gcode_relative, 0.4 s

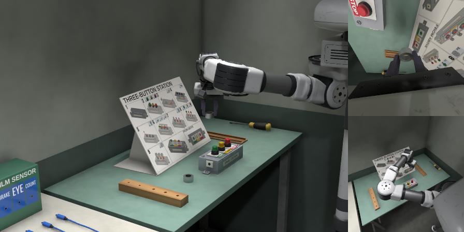R 705 -48 158, 13 -28 -95, 90 43 0, 34. Camera -208 1552 675, 54 -80 -28, -83 -56 -1

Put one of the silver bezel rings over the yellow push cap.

G91 G1 X-77.7 Y74.1 Z-6.5 A0.2 B0.1 C3.3 S14.9
